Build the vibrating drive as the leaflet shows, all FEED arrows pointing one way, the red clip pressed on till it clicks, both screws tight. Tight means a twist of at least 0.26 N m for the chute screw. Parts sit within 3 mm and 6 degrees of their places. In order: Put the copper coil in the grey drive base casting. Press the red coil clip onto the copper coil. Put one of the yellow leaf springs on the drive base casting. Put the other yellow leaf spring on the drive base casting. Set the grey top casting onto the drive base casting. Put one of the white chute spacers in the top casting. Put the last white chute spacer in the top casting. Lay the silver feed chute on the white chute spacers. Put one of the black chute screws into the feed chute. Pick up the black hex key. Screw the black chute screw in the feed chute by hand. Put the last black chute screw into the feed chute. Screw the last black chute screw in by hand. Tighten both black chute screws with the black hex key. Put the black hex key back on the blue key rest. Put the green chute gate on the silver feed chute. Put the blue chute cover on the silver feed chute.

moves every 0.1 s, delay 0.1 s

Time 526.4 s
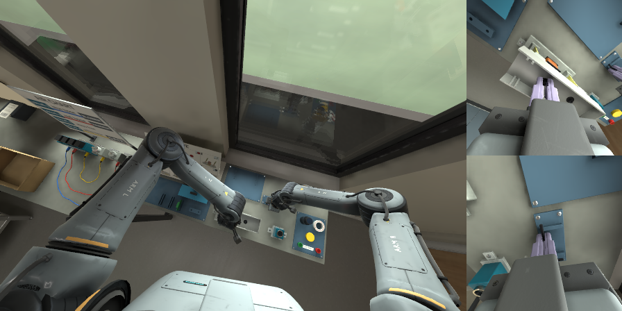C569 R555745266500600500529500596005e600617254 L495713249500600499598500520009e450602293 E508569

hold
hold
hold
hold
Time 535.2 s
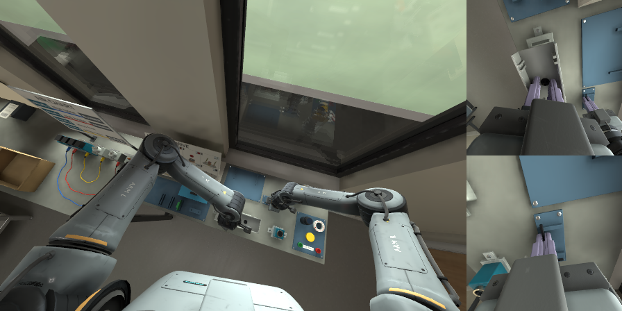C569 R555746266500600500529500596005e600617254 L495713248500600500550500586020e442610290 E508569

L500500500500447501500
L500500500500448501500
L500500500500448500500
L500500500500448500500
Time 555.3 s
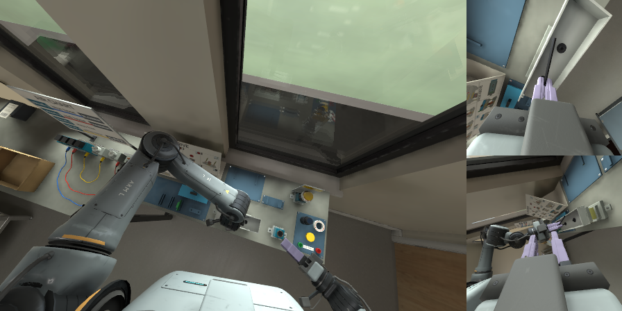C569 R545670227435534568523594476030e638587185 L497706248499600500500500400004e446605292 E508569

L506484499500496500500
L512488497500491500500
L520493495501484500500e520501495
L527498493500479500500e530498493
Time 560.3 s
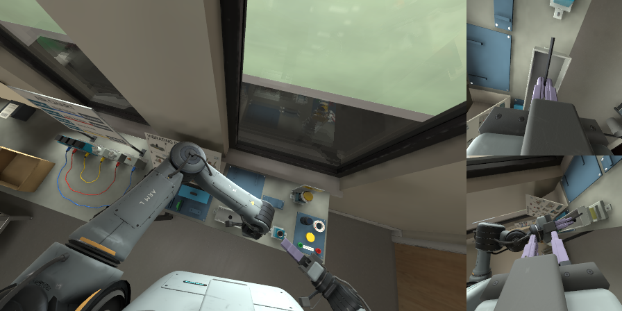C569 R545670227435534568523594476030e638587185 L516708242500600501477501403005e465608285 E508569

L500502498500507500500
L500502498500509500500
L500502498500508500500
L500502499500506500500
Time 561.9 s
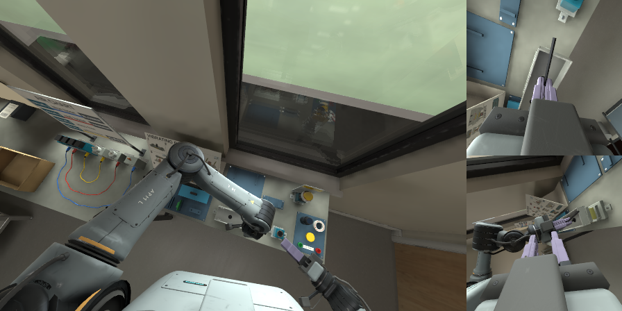C569 R545670227435534568523594476030e638587185 L516706242500600500489500401004e464609285 E508569

R500500500500500500494 L500490500
L499480501
L498476503500499500500e499485508
L495477504499496500500e497480511
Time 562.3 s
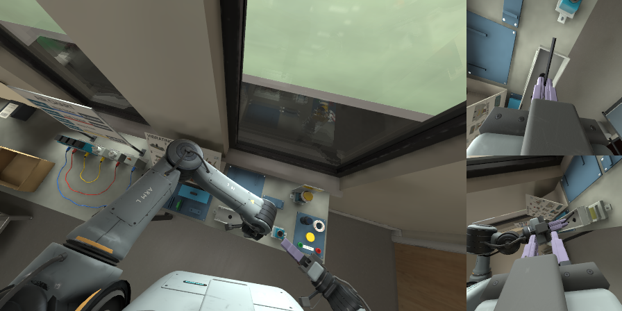C569 R545670227435534568523594476030e638587185 L516699243500600500490500400004e464605287 E508569

L493483505495488499500e486481514
L490491507492480497500e470491514
L488495509490477497500
R499501501 L487496511490476497500
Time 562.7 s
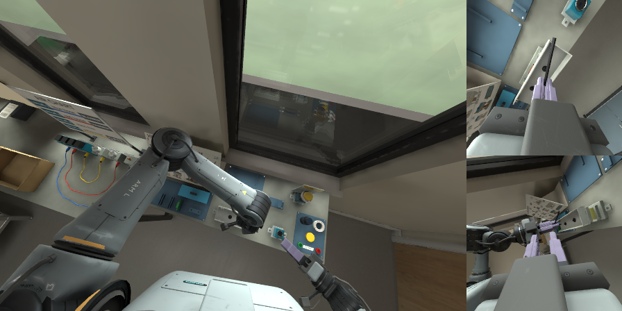C569 R545670227435534568523594476024e638587185 L512694246505599490516490402004e453601293 E508569

R494504507 L487496512490476496500
R486507514 L487496512490476496500e448510501
R477511523 L486497512490476497500e449512496
R472515529e491536517 L488497511491477497500e454507495
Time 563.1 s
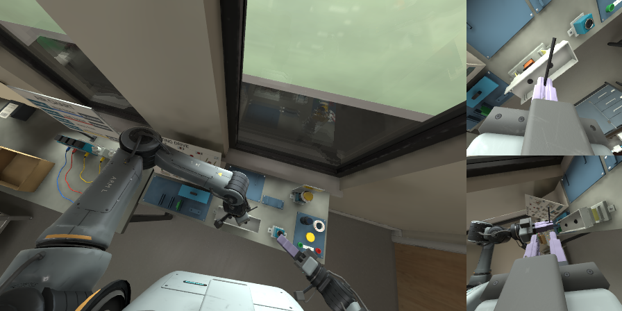C569 R540673234435534568523594476024e636594187 L506692251515597479549474417004e430605294 E508569

R468517533 L490498509493482497500
R468516534 L493498507495488498500
R468516533 L497499503497493499500
R469516532499501499500
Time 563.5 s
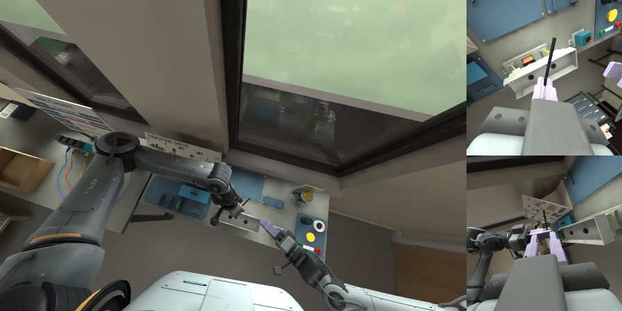C569 R525680248435534568523594476024e630611196 L503691254523594475564466431004e419606292 E508569

R472515528
R477513524
R482510520500500500500e486517516
R485508516e488513514
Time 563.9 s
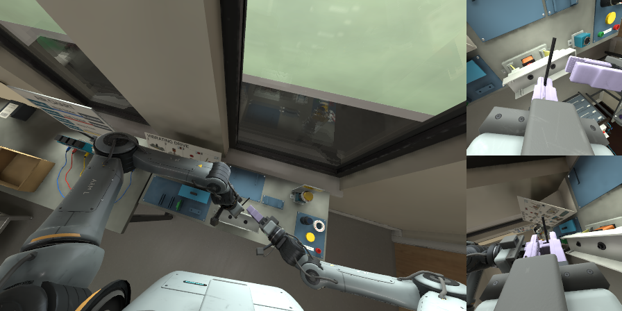C569 R515686260436534569523594475024e622623204 L503691254523594475564466431004e419606292 E508569

R487507514e490512511
R488506512e491510509
R493503507
R498501502
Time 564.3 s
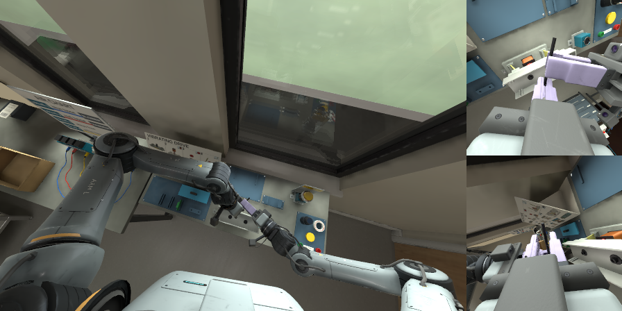C569 R510688265436534569523594475024e618627207 L503691254523594475564466431004e419606292 E508569

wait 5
R500500500500500500476
hold
hold
hold
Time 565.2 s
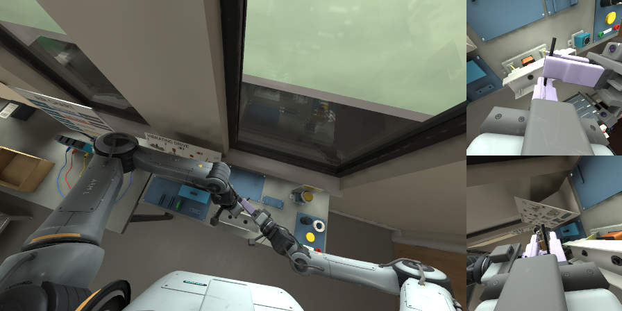C569 R510689265436534569523594475024e618627207 L503691254523594475564466431004e419606292 E508569

hold
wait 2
L500501500
hold
hold
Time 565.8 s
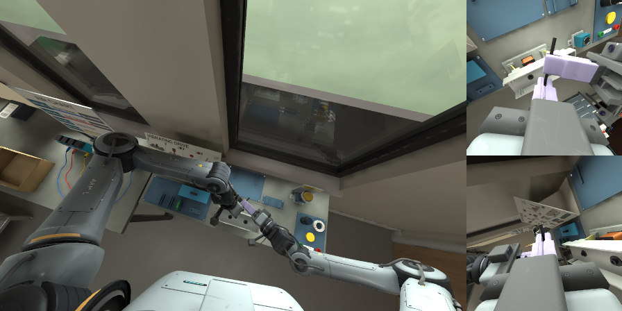C569 R510689265436535569524594475005e618627207 L503691254523594475564466431004e419605292 E508569

hold
hold
R499498500
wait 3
L500502500500500500540
L500502500500500500540
L500502500500500500540
L500502500500500500540
L500501499500500500533
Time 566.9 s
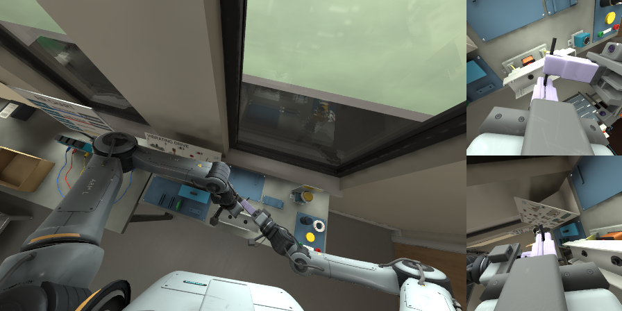C569 R509688265436534569523594475005e618627208 L503691254523594475564466431020e419606292 E508569

hold
hold
hold
hold
hold
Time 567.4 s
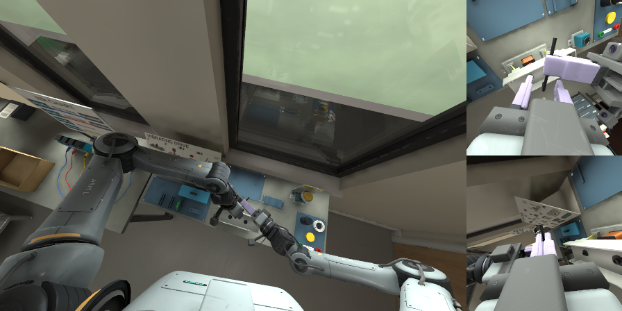C569 R510688265436534569523594475005e618627207 L503691254523594475564466431046e419606292 E508569

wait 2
L499495502
L497487504
L490484505
L481488504
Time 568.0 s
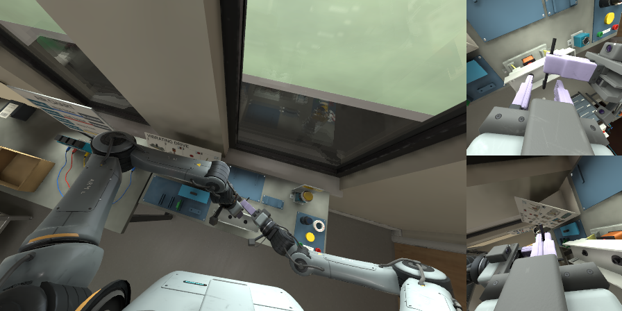C569 R510688265436534569523594475005e618627207 L502688255524594476564466431046e416603292 E508569

L469498503501505501500
L458510504503513503500e475491496
R505500501 L452519505505519504500e477492495
R514499502 L451523505506522504500e479495494
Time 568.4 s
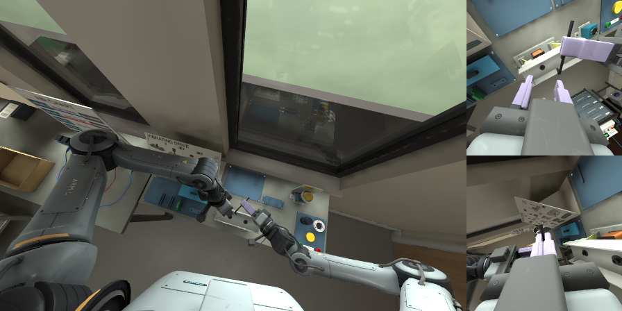C569 R510688265436534569523594475005e619626207 L486689257518595476555470422046e405599290 E508569

R517500502501495496500 L452524505507522504500e480497493
R513504501503487490500 L453525506507521503500e478498491
R510507500504481485500 L453525506506519502500
R509509498504478483500 L453525506506518502500
